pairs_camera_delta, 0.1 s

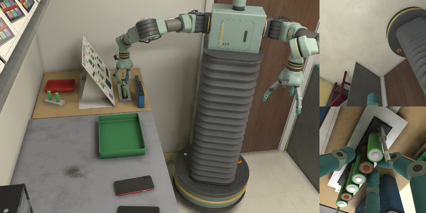R -202 -149 1797, -4 84 55, 98 -7 17, 25, tips 0 -33 147, 12 7 147, -12 7 147. L 525 -25 1303, -3 84 55, -99 -11 11, 142, tips 0 82 147, 71 -41 147, -71 -41 147. Base. Camera 929, 3 -84 -54

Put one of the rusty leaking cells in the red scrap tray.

R: position x=+0 y=+0 z=+0 grip=-9 thumb thumb_x=+0 thumb_y=+4 thumb_z=+1 index index_x=-5 index_y=-3 index_z=-1 middle middle_x=+4 middle_y=-3 middle_z=-1 | L: position x=+0 y=+0 z=+0 | base forward=+0 left=+0 turn_left=+0.0
